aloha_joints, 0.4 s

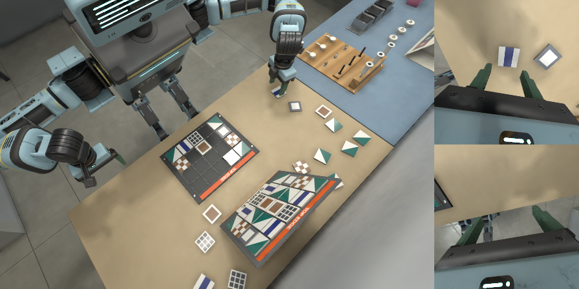R joints 138 86 -88 135 -77 101 -130, 348 -371 89, 0 0 -100, -1 -100 0, 105. L joints 129 65 -88 113 94 -95 123, 474 334 54, 1 0 -100, 96 -27 1, 62. Torso joints 303. Base. Camera 800 -210 774, -36 24 -90, 65 75 -7
[2.248, 1.137, -1.540, 1.974, 1.646, -1.653, 2.142, 0.56, 2.416, 1.503, -1.536, 2.349, -1.351, 1.760, -2.263, 0.95, 0.303, 0.000, 0.000, 0.000]

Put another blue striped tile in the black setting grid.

[2.218, 1.180, -1.546, 1.941, 1.616, -1.631, 2.157, 0.56, 2.416, 1.502, -1.536, 2.348, -1.351, 1.760, -2.262, 0.95, 0.303, 0.000, 0.000, 0.000]
